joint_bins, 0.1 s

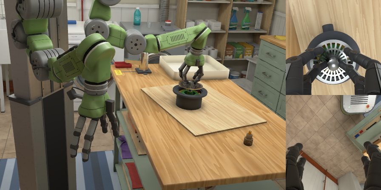R joints 25 -41 96 63 106 163 -9, 392 -362 219, 0 0 -100, 0 100 0, 126, tips 18 -74 147, 18 74 147, -18 74 147, -18 -74 147. L joints 39 -17 77 45 119 132 -50, 377 485 142, -15 18 -97, 77 64 0, 42, tips 18 29 147, 18 -29 147, -18 -19 148, -18 20 149. Torso joints 828. Base. Camera 839 -1022 696, -40 83 -39, 89 45 5

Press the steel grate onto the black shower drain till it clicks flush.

128 128 128 128 128 128 128 255 128 128 128 128 128 128 128 128 128 128 128 128 128 128 125 129 130 125 130 85 128 128 128 128 128 128 128 128 128 128 128 128 128 128 128 128
